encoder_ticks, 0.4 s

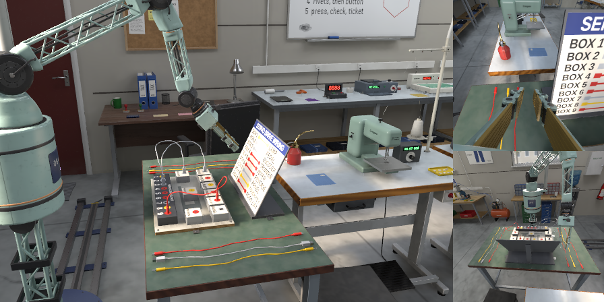R joints -27 62 105 -135 31 -8, 914 306 941, 65 -8 -75, -19 -98 -7, 28. Torso joints 346. Base. Camera 489 -1459 1556, 20 92 -34, 98 -21 0
1744,2749,3248,510,2402,1956,28,346,0,0,2048

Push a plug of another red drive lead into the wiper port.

1737,2863,3160,394,2530,1966,28,346,0,0,2048
